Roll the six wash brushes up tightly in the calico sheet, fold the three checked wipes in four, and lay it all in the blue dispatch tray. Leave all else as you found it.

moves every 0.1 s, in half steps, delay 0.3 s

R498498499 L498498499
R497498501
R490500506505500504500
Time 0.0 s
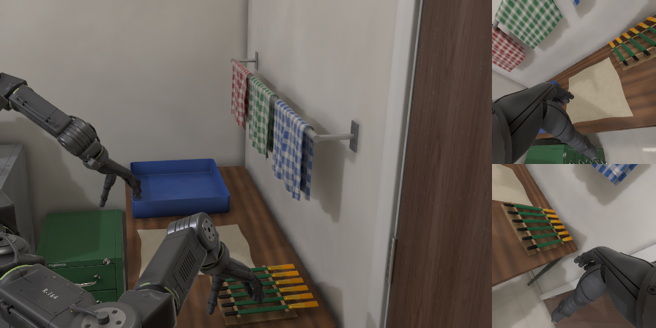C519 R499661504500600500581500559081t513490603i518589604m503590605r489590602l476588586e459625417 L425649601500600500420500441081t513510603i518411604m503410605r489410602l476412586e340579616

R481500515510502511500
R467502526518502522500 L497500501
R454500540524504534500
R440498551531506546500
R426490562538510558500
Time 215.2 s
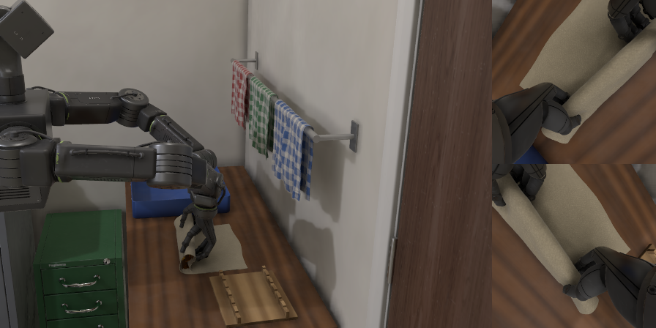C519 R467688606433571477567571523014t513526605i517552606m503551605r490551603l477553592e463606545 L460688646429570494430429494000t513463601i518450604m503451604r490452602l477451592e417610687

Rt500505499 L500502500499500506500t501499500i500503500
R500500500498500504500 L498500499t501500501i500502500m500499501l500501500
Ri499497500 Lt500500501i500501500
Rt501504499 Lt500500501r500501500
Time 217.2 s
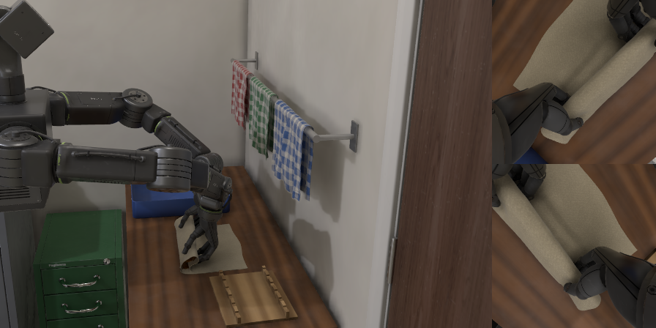C519 R468689606428565475562576521011t513528605i518551605m503551605r490552603l477553592e463609547 L461689646424565494435424495006t513469604i517449605m503451605r490455602l477453592e420609683

R504496500504500487500 L504496500501500485500t500503500i500497500
R504498500506500487500t500497500i500502500m500502500r500503500l500503500 L504496500501500485500t500503500i500497500m500497500r500496500l501496500
R504498500506500487500m500502500l500502500 L504496500501500485500
R504496500507500486500t500497500i500503500m500503500r500502500l500503500 L504498500502500486500t500503500i500498500m500497500r500497500l500497500
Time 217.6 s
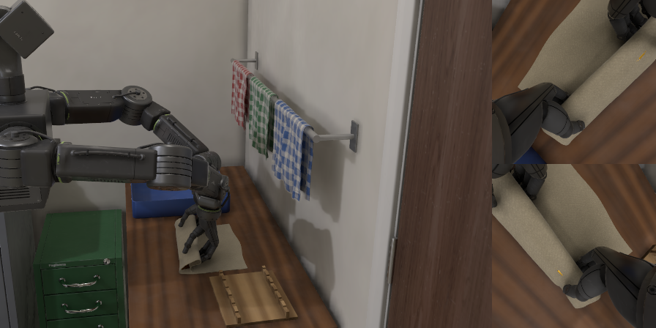C519 R469689606433570476566571522017t512525605i517554605m503554605r489555603l477556592e463607546 L462689647428570494431428494016t513475604i517446605m503446605r490447602l476444592e420607684

R504496500505500485500 L504498500502498486500
R504496500505500485500t500497500i500503500m500503500r500503500l500503500 L504498502502498486500t500503500i500498500m500497500r500497500l500497500
R504498500504500487500 L505496503501500485500
R504498500505502485500t500497500i500503500m500503500r500503500l500503500 L504496502501500485500t500503500i500497500m500497500r500497500l500497500
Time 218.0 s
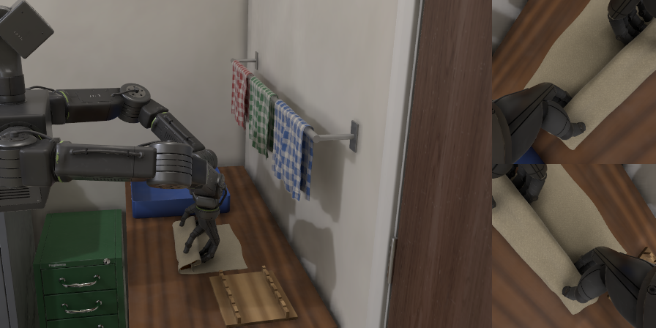C519 R470689607438576479571565525022t512522605i517557605m503557605r489557603l477559592e463605545 L463689647435575495425434494022t512478604i518443605m503443605r490443602l477441592e418606686

R504498500505502485500 L504496500501500485500
R504498500505500485500t500496500i500503500m500503500r500503499l500503500e500482500 L504498500502500483500t500504500i500497500m500497500r500497500l500497500
R505498498505500485500 L504498500502500483500
R504498500504500487500t500497500i500503500m500503500r500503500l500503500 L504498500501500485500t500504500i500497500m500497500r500497500l500497500
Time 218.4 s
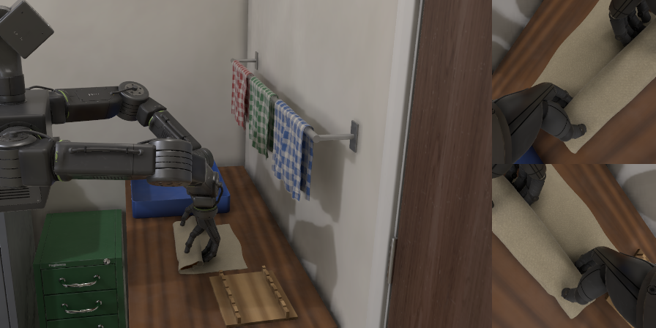C519 R471689607445581481577559526028t512519605i518560606m503560605r489560603l477562592e464603543 L464689647441581495420441493028t512481604i518440605m503440605r490440602l477438592e417605688

R504498500504500487500 L504498500502500487500i500498500
R503498499505500489500 L503498499501500489500i500499500
L502498501502500492500
R501498498503500495500 L500500500501500494500
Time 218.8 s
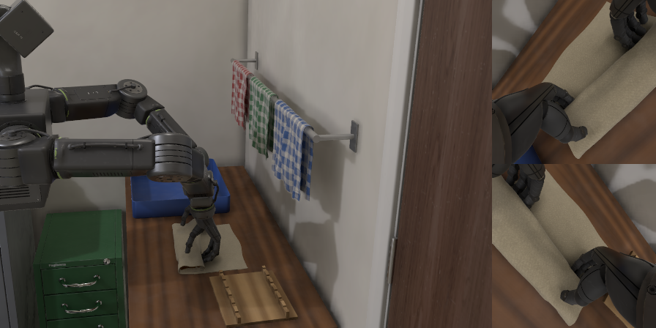C519 R473689607451586484581551527035t512516605i518563606m503563605r489564602l477566592e464600543 L466689647449586496415448492035t512485604i518436605m503437605r490437602l477435592e415604689

hold
hold
hold
L496498498
